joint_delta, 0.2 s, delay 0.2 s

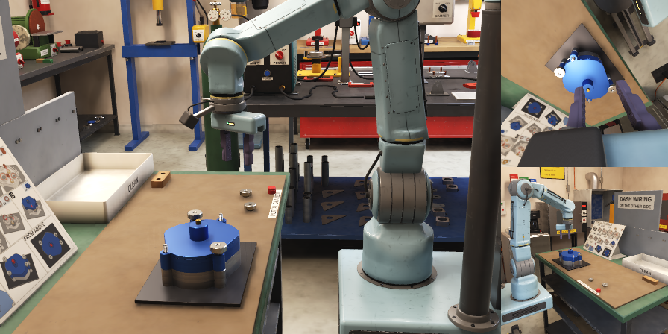R joints -91 1 -78 115 -20 76 111, 400 85 230, 1 1 -100, -87 50 0, 42. Torso joints 468. Base. Camera 203 1221 563, 13 -95 -30, -99 -13 -3

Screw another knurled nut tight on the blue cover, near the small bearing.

R601517489558545426072500 B500500500
